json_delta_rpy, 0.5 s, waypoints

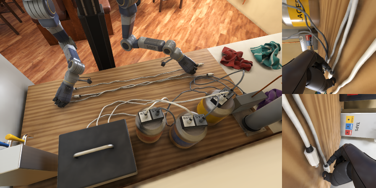R 389 -292 13, -6 -74 -67, 100 -9 2, 6, tips 15 32 125, 15 63 125, 6 43 74, -10 40 66, -22 39 59. L 383 560 13, -5 74 -67, -100 -8 -1, 6, tips 15 -31 125, 15 -62 126, 6 -43 74, -10 -40 66, -22 -39 60. Base. Camera 883 49 736, -50 15 -85, 28 96 0

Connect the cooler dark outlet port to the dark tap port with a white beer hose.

{"right": {"position": {"x": -0.4, "y": 0.1, "z": -2.4}, "rotation": {"roll": 0.4, "pitch": -0.2, "yaw": 0.0}, "grip": 0.00, "thumb": {"thumb_x": 2.6, "thumb_y": 24.5, "thumb_z": -9.1}, "index": {"index_x": 3.9, "index_y": -24.3, "index_z": -9.3}, "middle": {"middle_x": 0.0, "middle_y": 0.1, "middle_z": -2.9}, "ring": {"ring_x": 0.0, "ring_y": 0.0, "ring_z": -2.5}, "little": {"little_x": 0.5, "little_y": 0.0, "little_z": -2.5}}, "left": {"position": {"x": -0.3, "y": -0.4, "z": -2.2}, "rotation": {"roll": -0.2, "pitch": 0.2, "yaw": 0.0}, "grip": 0.00, "thumb": {"thumb_x": 3.5, "thumb_y": -29.8, "thumb_z": -12.5}, "index": {"index_x": 5.8, "index_y": 30.5, "index_z": -14.3}, "middle": {"middle_x": 0.0, "middle_y": 0.0, "middle_z": -3.0}, "ring": {"ring_x": 0.0, "ring_y": 0.0, "ring_z": -2.5}, "little": {"little_x": 1.0, "little_y": -1.0, "little_z": -2.0}}, "base": {"forward": 0.0, "left": 0.1, "turn_left": 0.0}}
